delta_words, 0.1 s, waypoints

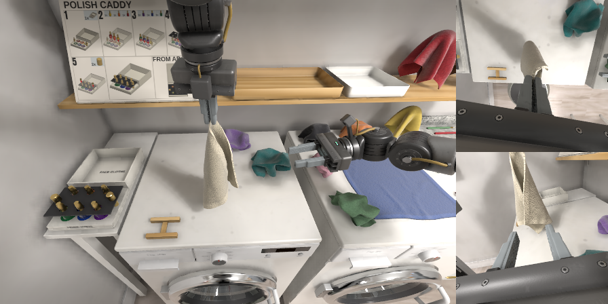R 190 362 391, -98 17 -5, -5 0 100, 45. L -39 223 369, 2 99 15, 99 0 -13, 4. Base. Head -3 41. Camera 558, 0 66 75, 100 0 0

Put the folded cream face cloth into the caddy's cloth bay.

R left 10 down 6 near 2 cw 1 L right 1 up 5 near 2 ccw 12 close 2 E505497
